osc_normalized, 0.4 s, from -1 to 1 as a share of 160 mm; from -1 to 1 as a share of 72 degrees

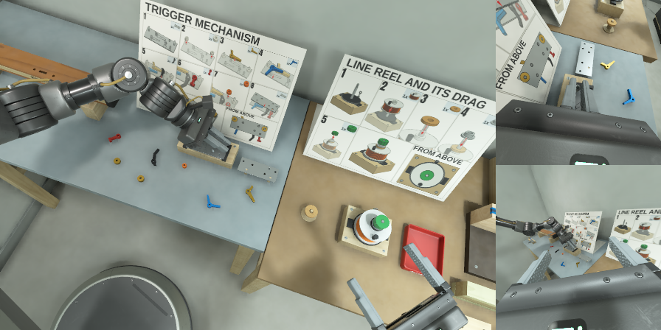R 527 -409 306, 41 91 -7, 91 -41 3, 110. L 634 11 63, 26 -73 -63, -94 -34 0, 10. Base. Camera 309 -231 843, 37 18 -91, 61 -79 9

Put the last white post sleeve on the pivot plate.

[0.000, 0.000, 0.000, 0.000, 0.000, 0.000, -1.00, -0.006, 0.001, -0.035, 0.000, 0.000, 0.000, 1.00, 0.000, 0.000, 0.000]
